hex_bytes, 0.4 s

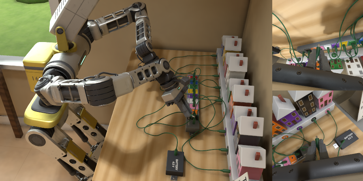R 187 793 887, 53 79 -31, -50 -1 -87, 11. L 135 843 1114, 53 80 -29, 63 -14 76, 11. Base. Camera 951, -1 61 79, 100 2 0

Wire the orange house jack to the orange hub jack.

9D4565AB4A5B7F450BFFF5A672EAC179E4D2579FFF800800800
